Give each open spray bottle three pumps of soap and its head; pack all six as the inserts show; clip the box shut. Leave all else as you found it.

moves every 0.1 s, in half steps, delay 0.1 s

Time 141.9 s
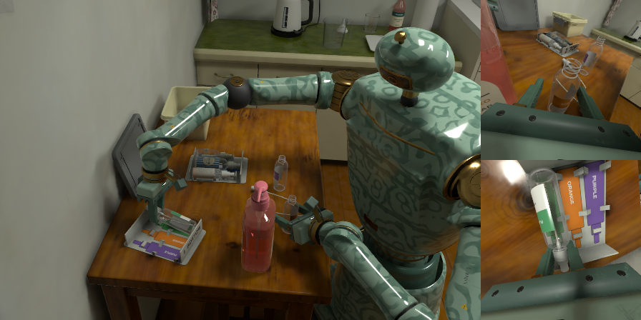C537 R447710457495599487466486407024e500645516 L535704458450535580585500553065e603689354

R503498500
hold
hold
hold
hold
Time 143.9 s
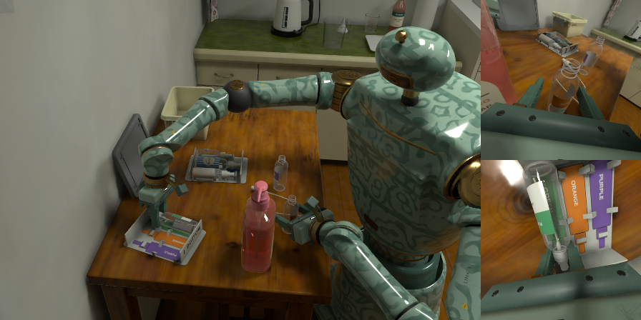C537 R448714457495599487466486407024e500647515 L535704458450535580585500553065e603689354

hold
hold
hold
hold
R500500500500500500500
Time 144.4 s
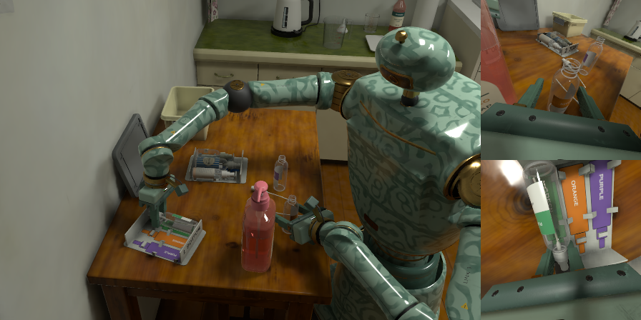C537 R448714457495599487466486407024e500647515 L535704458450535580585500553065e603689354

hold
hold
hold
R500498500
hold
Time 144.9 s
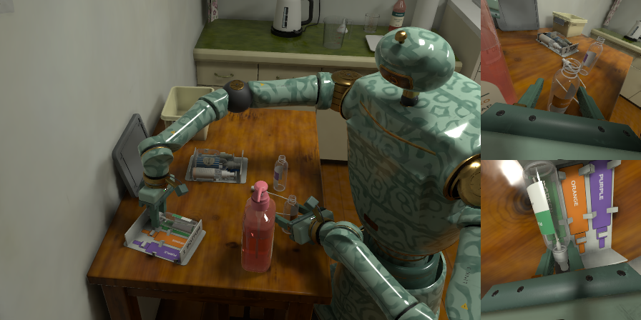C537 R448714457495599487466486407024e500647515 L535704458450535580585500553065e603689354

hold
hold
R501500502500500500510 L501498502500500500468
R501500502500500500507
hold
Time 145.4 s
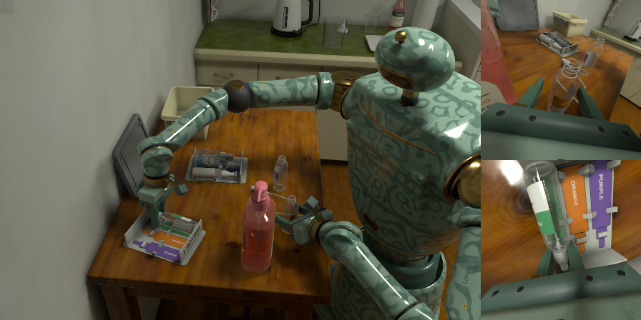C537 R448714457495599487466486407033e500647515 L535704458450535580585500553056e603689354

hold
hold
L502500499500500500496
hold
R500498500 L500492500
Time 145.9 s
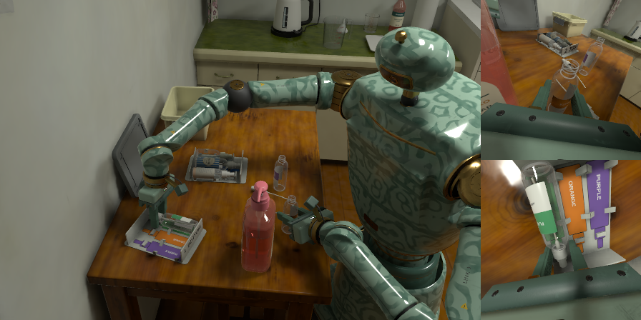C537 R448714457495599487466486407031e500647515 L535703458450534580585500553037e603689354

R501492502 L501480502
R501476502 L501452502499502498500
R501454502 L502422499497504500500
R504436499500502500500 L500394497493506500500
R512428499499508498500 L500380493490510500500e449406480
